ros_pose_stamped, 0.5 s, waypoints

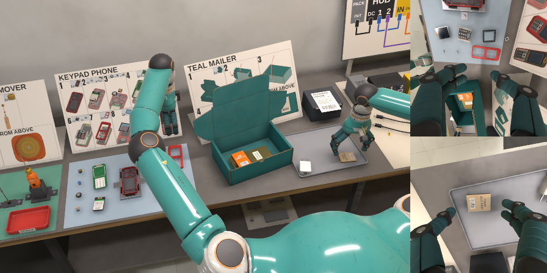R 517 -303 54, 1 3 -100, 13 99 3, 84, tips 0 -51 145, 12 49 147, -12 50 147. L 648 285 188, -1 0 -100, 100 -2 -1, 42, tips 0 30 145, 12 -29 146, -12 -29 146. Base. Camera -371 311 1096, 71 -9 -69, -19 -98 -6
right_pose: {position: {x: 0.5168, y: -0.3034, z: 0.0536}, orientation: {x: 0.064, y: 0.998, z: 0.015, w: 0.003}}
right_gripper: {position: 0.0836}
right_thumb: {thumb_x: 0.0000, thumb_y: -0.0512, thumb_z: 0.1454}
right_index: {index_x: 0.0115, index_y: 0.0494, index_z: 0.1467}
right_middle: {middle_x: -0.0115, middle_y: 0.0498, middle_z: 0.1468}
left_pose: {position: {x: 0.6479, y: 0.2852, z: 0.1876}, orientation: {x: -0.713, y: -0.701, z: 0.001, w: 0.004}}
left_gripper: {position: 0.0423}
left_thumb: {thumb_x: 0.0000, thumb_y: 0.0303, thumb_z: 0.1451}
left_index: {index_x: 0.0115, index_y: -0.0291, index_z: 0.1461}
left_middle: {middle_x: -0.0115, middle_y: -0.0291, middle_z: 0.1461}
base: {forward: 0.0000, left: 0.0000, turn_left: 0.000}

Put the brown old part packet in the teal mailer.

right_pose: {position: {x: 0.5172, y: -0.3031, z: 0.0420}, orientation: {x: 0.060, y: 0.998, z: 0.015, w: 0.002}}
right_gripper: {position: 0.0740}
right_thumb: {thumb_x: 0.0000, thumb_y: -0.0447, thumb_z: 0.1454}
right_index: {index_x: 0.0115, index_y: 0.0449, index_z: 0.1468}
right_middle: {middle_x: -0.0115, middle_y: 0.0453, middle_z: 0.1468}
left_pose: {position: {x: 0.6478, y: 0.2852, z: 0.1877}, orientation: {x: -0.713, y: -0.701, z: 0.001, w: 0.004}}
left_gripper: {position: 0.0425}
left_thumb: {thumb_x: 0.0000, thumb_y: 0.0304, thumb_z: 0.1451}
left_index: {index_x: 0.0115, index_y: -0.0292, index_z: 0.1461}
left_middle: {middle_x: -0.0115, middle_y: -0.0292, middle_z: 0.1461}
